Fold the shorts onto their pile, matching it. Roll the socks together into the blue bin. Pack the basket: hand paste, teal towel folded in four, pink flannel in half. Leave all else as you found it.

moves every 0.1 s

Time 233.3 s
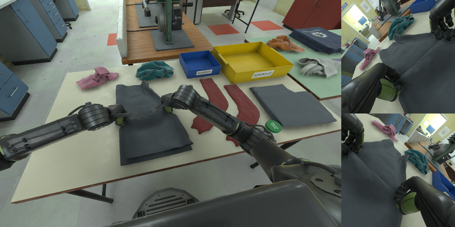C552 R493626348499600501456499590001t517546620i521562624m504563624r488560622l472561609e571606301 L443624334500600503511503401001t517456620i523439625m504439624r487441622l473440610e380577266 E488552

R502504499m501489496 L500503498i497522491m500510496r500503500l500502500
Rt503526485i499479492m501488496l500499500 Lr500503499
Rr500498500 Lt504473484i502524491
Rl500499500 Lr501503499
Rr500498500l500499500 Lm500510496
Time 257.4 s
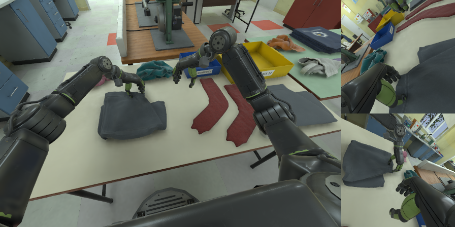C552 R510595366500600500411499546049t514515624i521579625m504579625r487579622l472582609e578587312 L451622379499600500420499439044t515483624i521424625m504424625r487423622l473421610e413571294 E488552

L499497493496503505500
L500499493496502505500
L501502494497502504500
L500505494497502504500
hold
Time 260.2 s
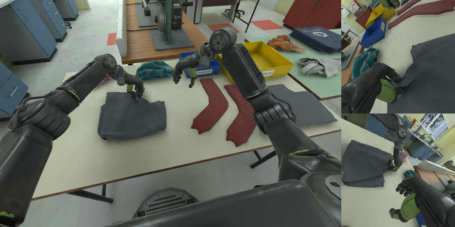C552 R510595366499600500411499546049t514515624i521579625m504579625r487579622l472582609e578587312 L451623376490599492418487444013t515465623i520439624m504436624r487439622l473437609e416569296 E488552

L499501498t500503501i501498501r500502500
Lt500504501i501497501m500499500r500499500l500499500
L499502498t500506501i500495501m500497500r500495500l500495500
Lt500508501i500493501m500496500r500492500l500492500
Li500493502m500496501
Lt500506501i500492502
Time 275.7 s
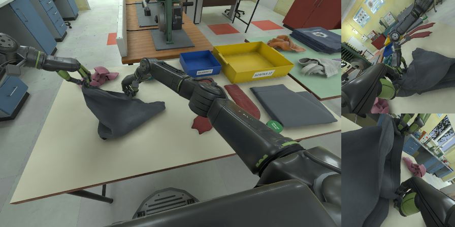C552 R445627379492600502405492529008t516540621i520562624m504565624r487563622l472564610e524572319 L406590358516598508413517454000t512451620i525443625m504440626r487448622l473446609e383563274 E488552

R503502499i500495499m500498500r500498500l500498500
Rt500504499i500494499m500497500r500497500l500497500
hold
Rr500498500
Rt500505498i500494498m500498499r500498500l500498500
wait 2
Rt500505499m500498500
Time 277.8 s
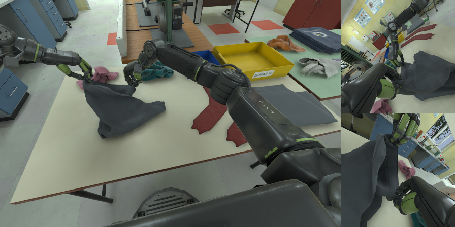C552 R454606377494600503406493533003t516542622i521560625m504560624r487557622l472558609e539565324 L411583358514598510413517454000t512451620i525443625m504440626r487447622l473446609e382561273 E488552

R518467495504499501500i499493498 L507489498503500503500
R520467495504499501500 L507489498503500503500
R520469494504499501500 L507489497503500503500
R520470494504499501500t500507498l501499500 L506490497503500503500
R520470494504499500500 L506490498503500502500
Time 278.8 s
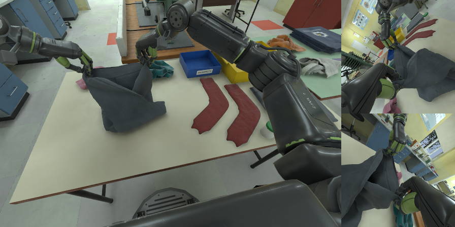C552 R474576373490598518405486528003t516542622i521559625m504560624r487556622l473557609e564553325 L415574356505598520412514455000t512451620i525443625m504440626r487447622l473446609e380558270 E488552

R512486496 L503494498
R505494498
hold
hold
hold
hold
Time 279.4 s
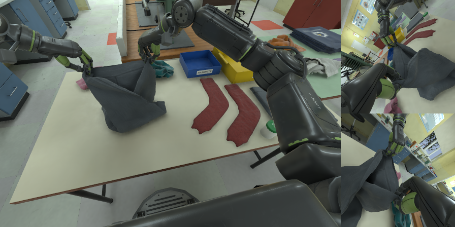C552 R476574372490598518405485528003t516542622i521559625m504560624r487556622l473557609e567552325 L415573356504598521412513455000t512451620i525443625m504440626r487447622l473446609e379557270 E488552

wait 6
R502497499501500500500 L501497499501500500500
R505487497503500500500 L504488499501502501500
R509476495504501501500 L507477498501505502500
R511470494505501502500 L510469497502507502500
R512469493506501502500 L511468496502507502500
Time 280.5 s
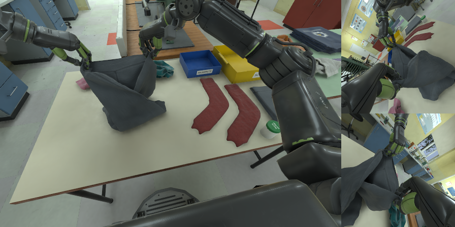C552 R478566371489597524406482528003t516542622i521559625m504560624r487556622l473557609e570549324 L418565356504597522409512461000t512451620i525443625m504440626r487447622l473446609e381554273 E488552

R511466493507501502500 L511467496502507503500
R511464493507501502500 L511464497502508503500e511478511
R511463493507500502500 L511463497502508502500e512475512
R512462492507500502500 L511462496502508502500
R512461492507501502500 L512461495502509503500
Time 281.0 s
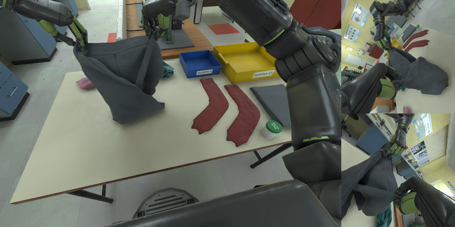C552 R484547368485592536407475526003t516542622i521559625m504560624r487555622l473557609e576543322 L423547354503597526404509475000t512451620i525443625m504440626r487447622l473446609e386543278 E488552

R512462493507501502500 L512461495502509503500
R511461493508502502500e508483494 L512460496504509504500
R511461493508503503500 L511461495506508505500
R511460494508503504500 L510460494507508505500
R510462494507503504500 L510462494506508505500
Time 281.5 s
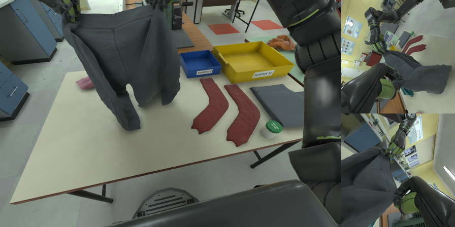C552 R489526366483585550409466526002t516542622i521559625m504560624r487555622l473557609e580534319 L429526353500594533400503492000t512451620i525443625m504440626r487448622l473446609e395529283 E488552

R509464494507504504500 L510463495506508505500
R509464494507504504500 L510464495507508505500
R509465494506503504500 L509465495506508505500
R508467495506503503500 L508467495506507505500
R507470496506503503500 L507469495506507504500
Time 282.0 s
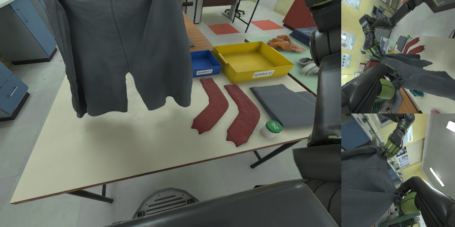C552 R494507365481577561414457527002t516542622i521559625m504560624r487555622l473557609e581528316 L433507351497590544400494506000t512451620i525443625m504440626r487448622l473446609e407514284 E488552

R506473496505502503500e501488495 L506473495505506504500
R504482496503501502500 L504483496
L502493497501501501500
hold
hold
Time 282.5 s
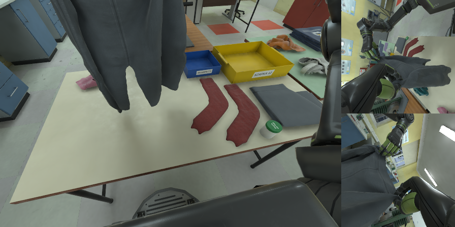C552 R496500364480573565416453526002t515542622i521559625m504560624r487556622l473557609e581524315 L435500350497587548401490512000t512451620i525443625m504440626r487448622l473446609e414507283 E488552

hold
hold
R499499498 L499499497
hold
hold
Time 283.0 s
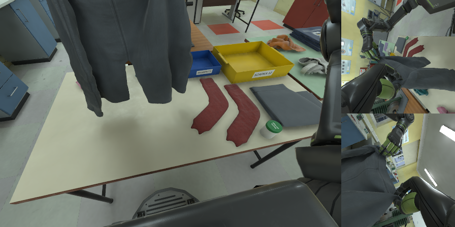C552 R495500364480573565416453526002t515542622i521559625m504560624r487556622l473557609e581524315 L435500350497587548401490512000t512451620i525443625m504440626r487448622l473446609e414507283 E488552

hold
hold
hold
L500499497
hold
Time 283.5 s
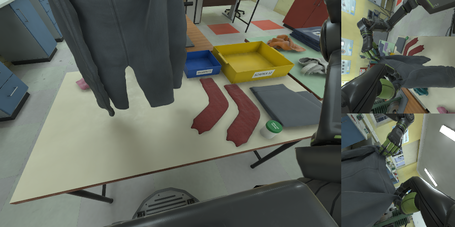C552 R495500364480573565416453526002t515542622i521559625m504560624r487556622l473557609e581524315 L435500350497587548401490512000t512451620i525443625m504440626r487448622l473446609e414507283 E488552

hold
hold
hold
hold
hold
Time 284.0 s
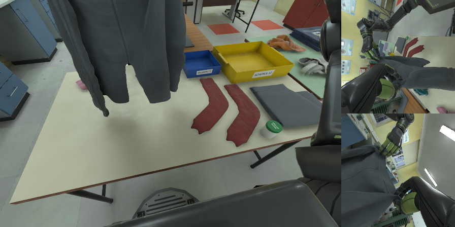C552 R495500364480573565416453526002t515542622i521559625m504560624r487556622l473557609e581524315 L435500350497587548401490512000t512451620i525443625m504440626r487448622l473446609e413507282 E488552

hold
hold
hold
hold
hold
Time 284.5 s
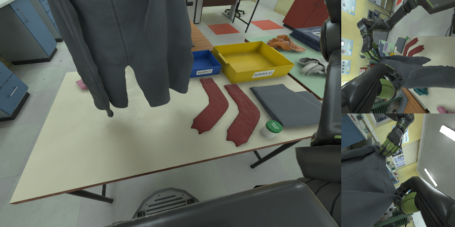C552 R495500364480573565416453526002t515542622i521559625m504560624r487556622l473557609e581524315 L435500350497587548401490512000t512451620i525443625m504440626r487448622l473446609e413507283 E488552

hold
B495502500
B487506500
R499497495 B477511500
B467515501
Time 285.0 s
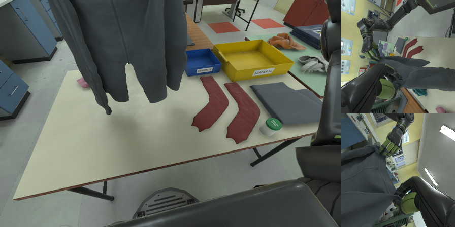C552 R495500363479574564416453527002t515542622i521559625m504560624r487556622l473557609e581524313 L435500350497588548401490512000t512451620i525443625m504440626r487448622l473446609e413507280 E488552

B459518501
B452521501
B446524500
B442526501
B440527501
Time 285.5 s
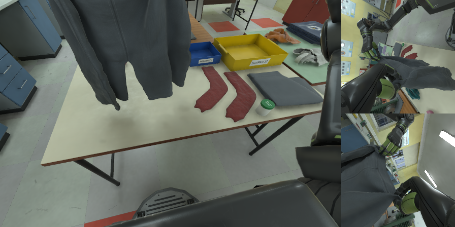C552 R495500363479573565416453526002t515542622i521559625m504560624r487556622l473557609e581524314 L435500350497587548401490512000t512451620i525443625m504440626r487448622l473446609e413507282 E488552

B440527501
B440527500
B441526501
L501500500 B444525501
B450522501
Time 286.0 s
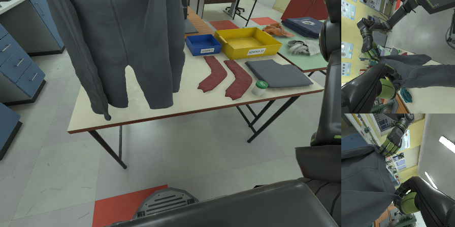C552 R495500364480573565416453526002t515542622i521559625m504560624r487556622l473557609e581524316 L435500350497587549401490512000t512451620i525443625m504440626r487448622l473446609e414507283 E488552

B455520500
B463516500
B472513500
B481509501
B491504501
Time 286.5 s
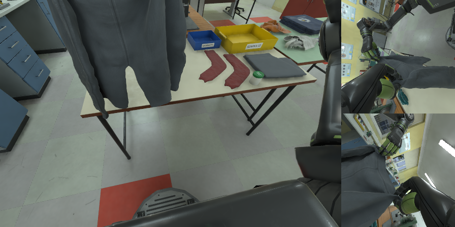C552 R495500364480573565415453526002t515542622i521559625m504560624r487556622l473557609e581525317 L435500350497587549401490512000t512451620i525443625m504440626r487448622l473446609e414507284 E488552

hold
Rm500497499
hold
hold
Rr500499499
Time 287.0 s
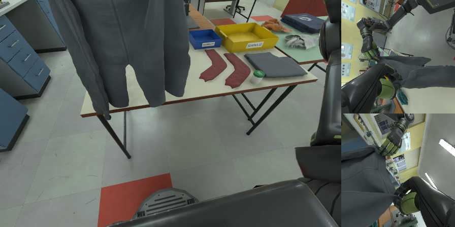C552 R495500364480574564416453526002t515542622i521559625m504560624r487555622l473557609e581524315 L435500350497588548401490512000t512451620i525443625m504440626r487448622l473446609e413507282 E488552

hold
hold
hold
hold
hold
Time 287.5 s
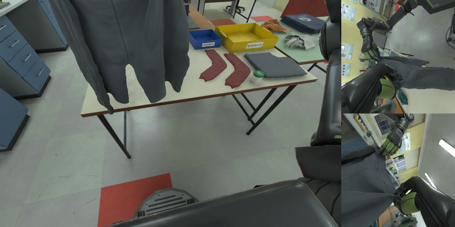C552 R495500364480573565416453526002t515542622i521559625m504560624r487555621l473557609e581524315 L435500350497587548401490512000t512451620i525443625m504440626r487448622l473446609e413507282 E488552

hold
hold
R501512498499504502500 L500512498499500500500
R501525498497508505500 L501525498498500499500
R500533499496510506500 L500533499497500499500
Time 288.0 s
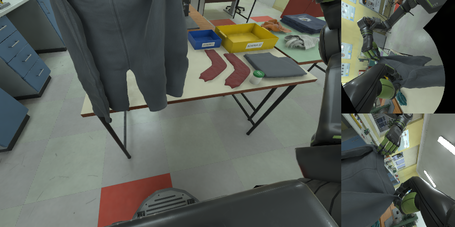C552 R495505364481574564419451532002t515542622i521559625m504560624r487555621l473557609e583527315 L435505350497588547401491512000t512451620i525443625m504440626r487448622l473446609e408513284 E488552

R500534499495510507500 L500533499497501499500
R502536498495511507500 L501535499497501499500
R502537498495512507500 L501536498496500499500
R501538499495512507500r500499500 L501538498496500499500e484527500
R501540499494512507500 L501539499496501499500
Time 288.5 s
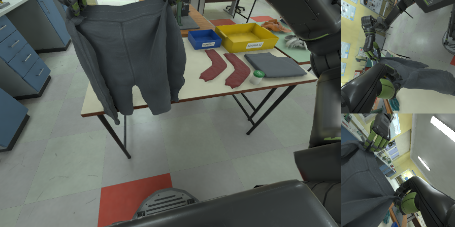C552 R496526363484578561434445552002t515541622i521559625m504560624r487555621l473557609e587537316 L436526350499591541401493513000t512451620i525443625m504440626r487448622l473446609e398529285 E488552

R501541499494513508500e502518502 L500541499496501499500
R501542500494513508500e498518503 L500542499496500499500
R500543500494513508500e497521504 L501543499496500499500i494521491
R500543500494513508500e493522505 L501542499496501499500
R500544500494512506500e493521505 L500543499496500499500
